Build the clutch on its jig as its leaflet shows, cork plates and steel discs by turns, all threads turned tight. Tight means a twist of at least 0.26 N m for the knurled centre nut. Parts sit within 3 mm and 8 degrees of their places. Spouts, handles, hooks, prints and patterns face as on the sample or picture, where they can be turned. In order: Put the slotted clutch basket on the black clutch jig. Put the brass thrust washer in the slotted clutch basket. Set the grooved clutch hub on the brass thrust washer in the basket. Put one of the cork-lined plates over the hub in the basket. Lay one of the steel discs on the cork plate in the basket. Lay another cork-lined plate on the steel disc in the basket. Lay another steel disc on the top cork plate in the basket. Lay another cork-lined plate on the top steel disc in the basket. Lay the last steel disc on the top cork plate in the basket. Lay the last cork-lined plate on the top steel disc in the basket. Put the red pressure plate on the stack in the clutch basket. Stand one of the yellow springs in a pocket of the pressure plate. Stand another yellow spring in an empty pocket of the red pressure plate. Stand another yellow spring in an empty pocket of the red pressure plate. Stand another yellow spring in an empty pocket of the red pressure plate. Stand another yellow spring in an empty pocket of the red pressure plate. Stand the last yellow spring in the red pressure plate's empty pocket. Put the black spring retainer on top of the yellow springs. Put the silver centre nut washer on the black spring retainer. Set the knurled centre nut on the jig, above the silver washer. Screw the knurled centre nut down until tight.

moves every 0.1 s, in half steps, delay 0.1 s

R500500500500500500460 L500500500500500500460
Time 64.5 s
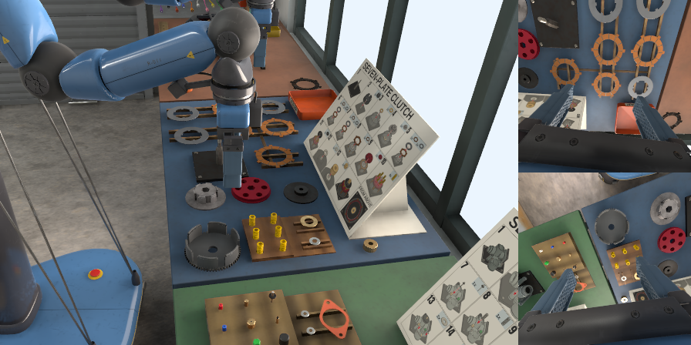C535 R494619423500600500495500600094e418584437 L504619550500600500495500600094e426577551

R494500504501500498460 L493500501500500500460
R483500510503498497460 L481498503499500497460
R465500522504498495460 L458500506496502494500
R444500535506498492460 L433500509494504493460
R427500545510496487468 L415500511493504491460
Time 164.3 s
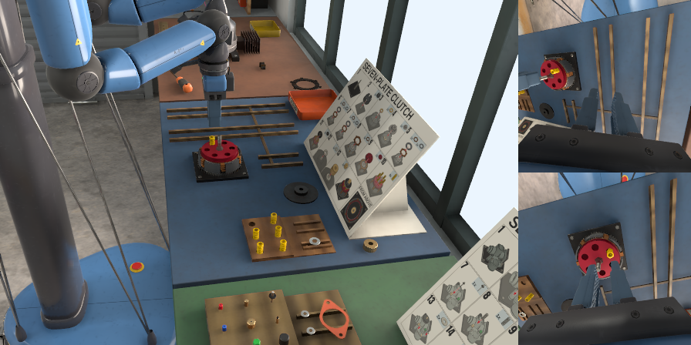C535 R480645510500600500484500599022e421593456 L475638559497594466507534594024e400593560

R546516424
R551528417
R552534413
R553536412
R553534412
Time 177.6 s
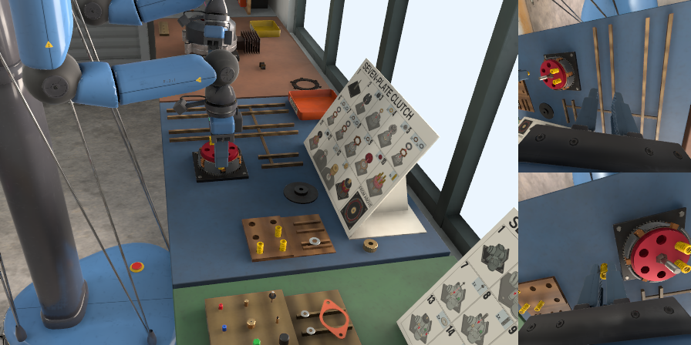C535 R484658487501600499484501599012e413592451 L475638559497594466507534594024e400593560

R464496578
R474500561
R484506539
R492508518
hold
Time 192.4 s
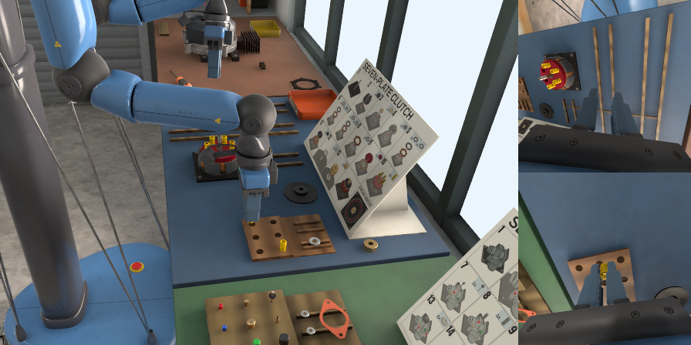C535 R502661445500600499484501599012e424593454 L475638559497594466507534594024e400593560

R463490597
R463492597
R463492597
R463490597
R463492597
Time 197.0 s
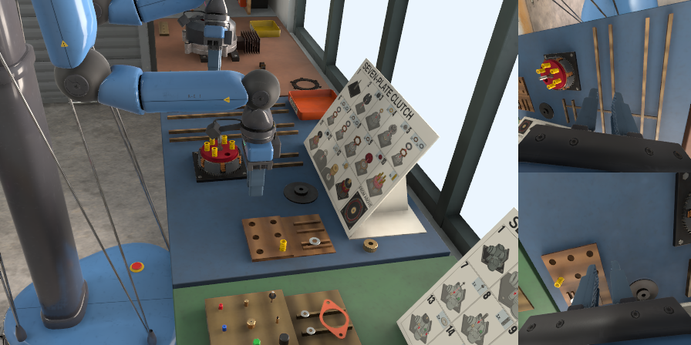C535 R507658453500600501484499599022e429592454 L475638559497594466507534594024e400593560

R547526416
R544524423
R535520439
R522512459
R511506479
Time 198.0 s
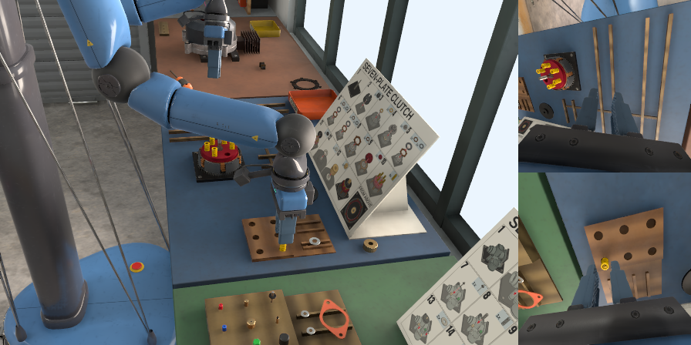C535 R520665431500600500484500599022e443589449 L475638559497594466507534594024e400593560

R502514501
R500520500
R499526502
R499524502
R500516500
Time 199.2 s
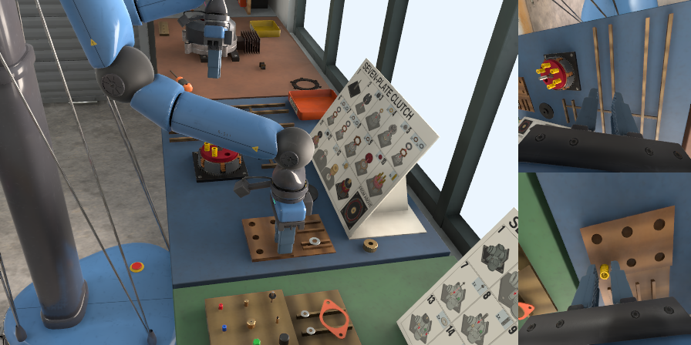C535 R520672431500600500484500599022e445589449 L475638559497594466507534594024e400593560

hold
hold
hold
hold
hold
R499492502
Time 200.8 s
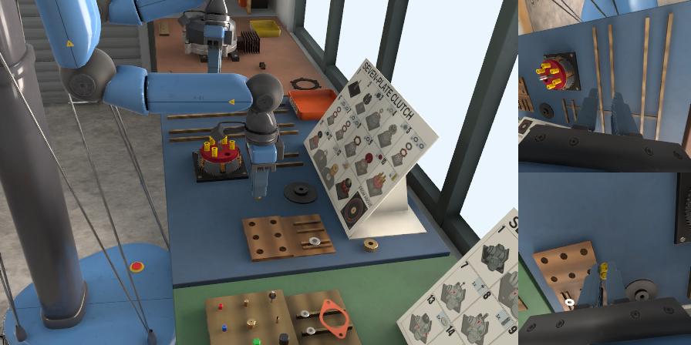C535 R505659463500600499484501599012e427592455 L475638559497594466507534594024e400593560

R457492597
R458490598
R457492597
R459494591
R466496581
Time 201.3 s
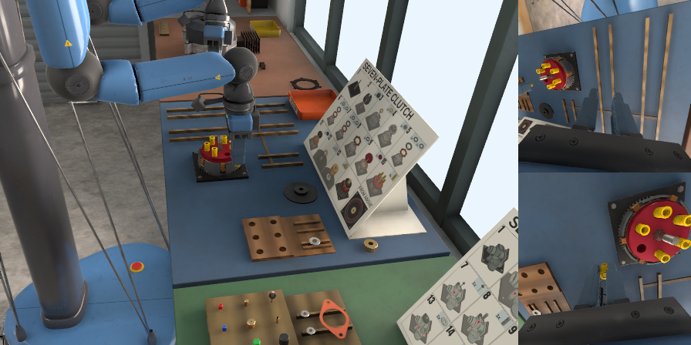C535 R493657489500600499484501599012e421593455 L475638559497594466507534594024e400593560

R473500564
R483506540
R493506521
hold
R499500502
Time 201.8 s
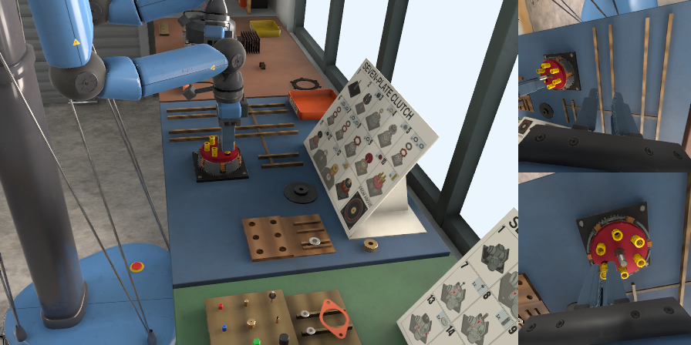C535 R488658502500600500484500599012e422593456 L475638559497594466507534594024e400593560

hold
hold
R500506500
R500514500
R500516500
R500514500
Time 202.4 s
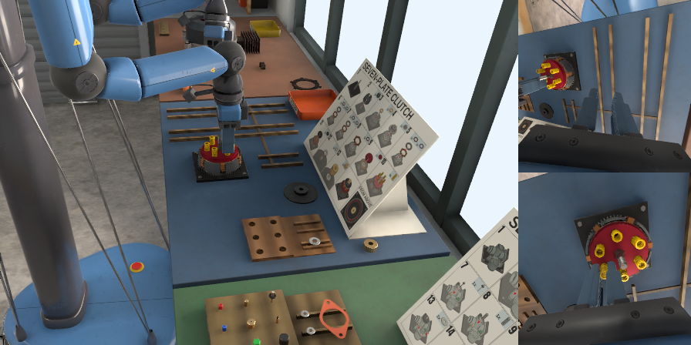C535 R488660502500600500484500599012e422593456 L475638559497594466507534594024e400593560

hold
hold
hold
R500500500500500500510
hold
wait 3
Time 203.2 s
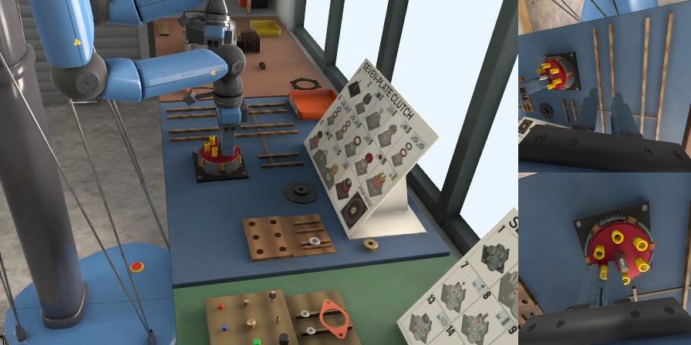C535 R488661501500600500484500599019e422593456 L475638559497594466507534594024e400593560

hold
R498492504
R498480504
R507466499
R519458491
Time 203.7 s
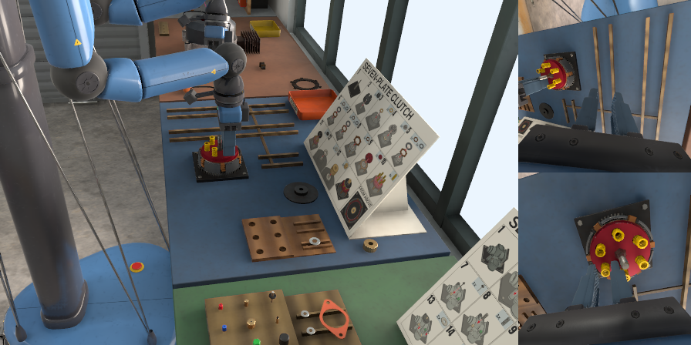C535 R488659502500600500484500599022e422593456 L475638559497594466507534594024e400593560

R541468480
R565494471
R583518464
R591532460
R593536459498500499500
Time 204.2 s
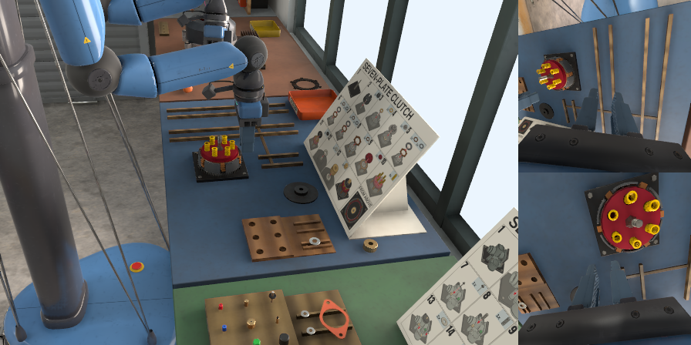C535 R502655496500600500484500599022e430592460 L475638559497594466507534594024e400593560

R594536458
R589534460
R581532463
R565526471
R543518481
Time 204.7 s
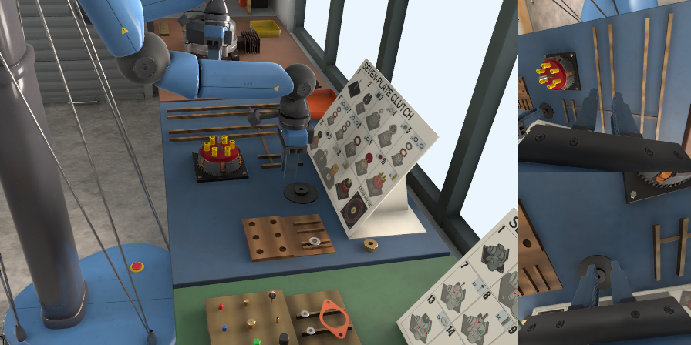C535 R527665485499600500484500599022e452586464 L475638559497594466507534594024e400593560

R524508490
R508502497
hold
hold
hold
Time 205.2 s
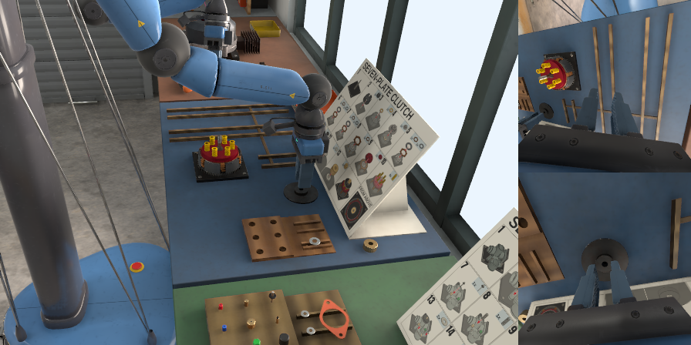C535 R533668482500600500484500599022e460583464 L475638559497594466507534594024e400593560

R500500500500500500520
hold
hold
R500498500
hold
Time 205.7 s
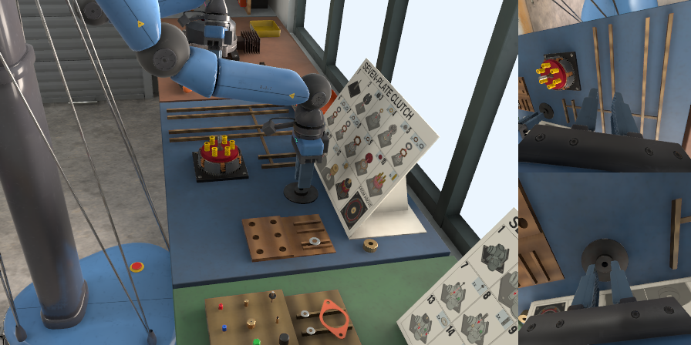C535 R533668482500600500484500599022e459583464 L475638559497594466507534594024e400593560

hold
hold
hold
R500506500
R498520499
R497528501
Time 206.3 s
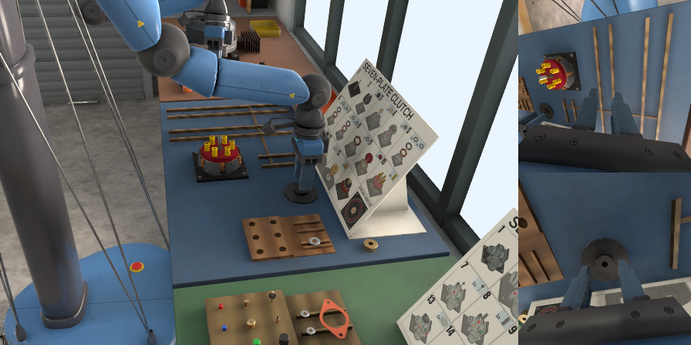C535 R533668482500600500484500599042e460583464 L475638559497594466507534594024e400593560

R499528502
R500520500
hold
hold
hold
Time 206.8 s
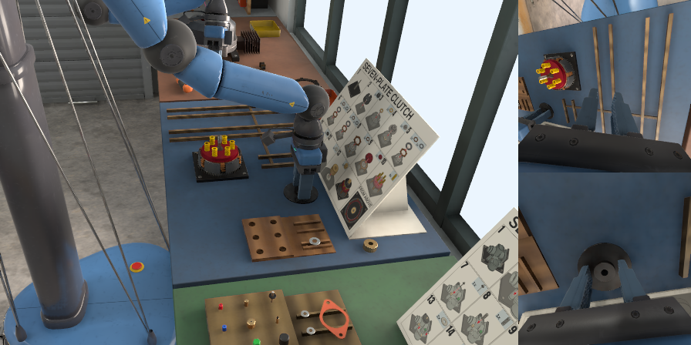C535 R533674482500600500484500599042e462581465 L475638559497594466507534594024e400593560

hold
R500500500500500500460
R500500500500500500460
R500500500500500500460
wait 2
R500498500500500500468
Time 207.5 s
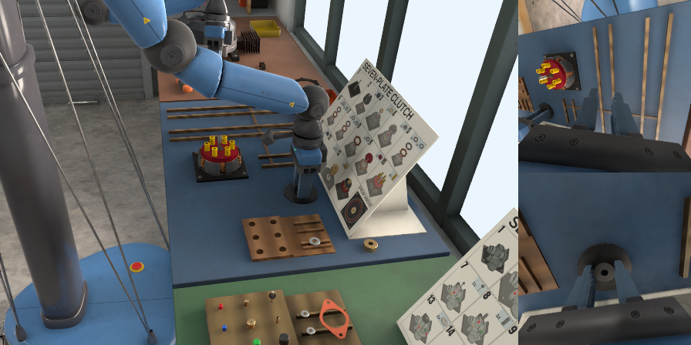C535 R533674482500600500484500599032e462581465 L475638559497594466507534594024e400593560

hold
hold
R497494501
R494484504
R480468511
R461454520
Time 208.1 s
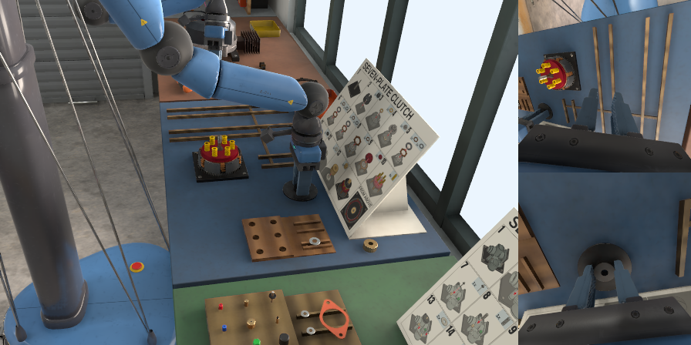C535 R531670483500600500484500599031e458584465 L475638559497594466507534594024e400593560

R439446531
R425444538
R419446542
R417450543
R416452545
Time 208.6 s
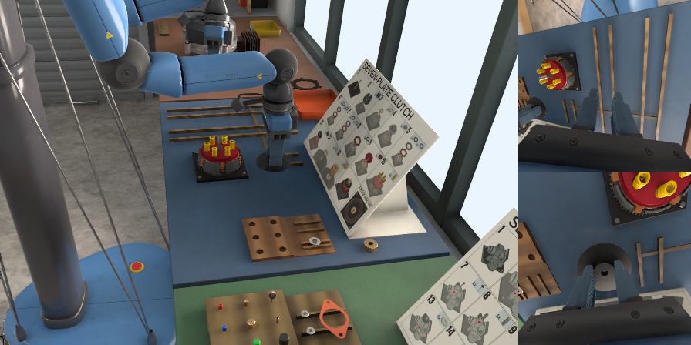C535 R513657492501600499484501599031e441590463 L475638559497594466507534594024e400593560

R416454545
R416456545
R414462544
R423478539
R441498531
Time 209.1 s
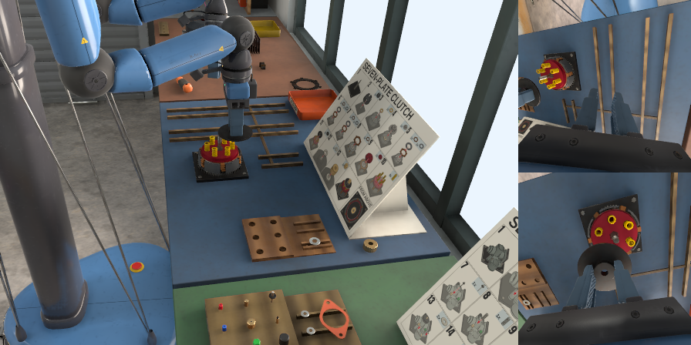C535 R488645504501600499484501599031e424593458 L475638559497594466507534594024e400593560

R460514522
R480524511
R492522503
hold
hold
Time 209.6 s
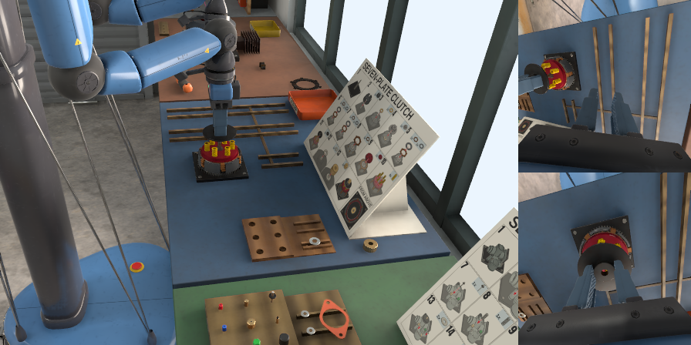C535 R483650507500600500484500599031e421593456 L475638559497594466507534594024e400593560

hold
R500504500
R500510500
R500514500499500502500
R500516500
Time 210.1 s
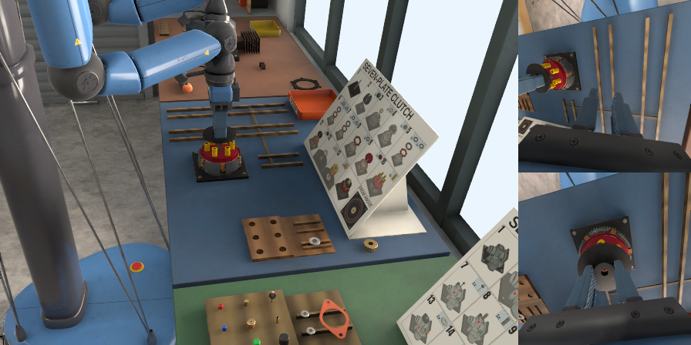C535 R482651507500600499484501599031e421593456 L475638559497594466507534594024e400593560

R500520500
R500522500
R500514500
R500506500
hold
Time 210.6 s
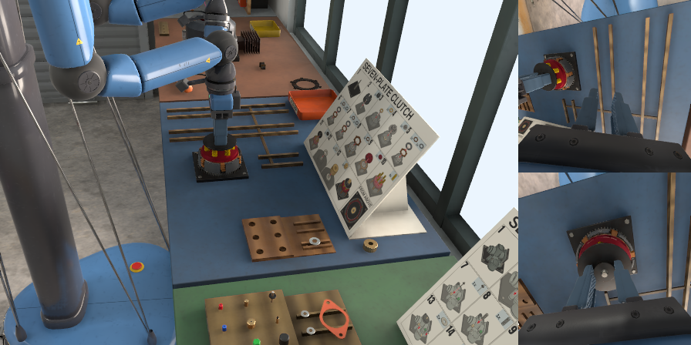C535 R483656507499600499484501599031e422593457 L475638559497594466507534594024e400593560

hold
R497498501
hold
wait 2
R500500500
hold
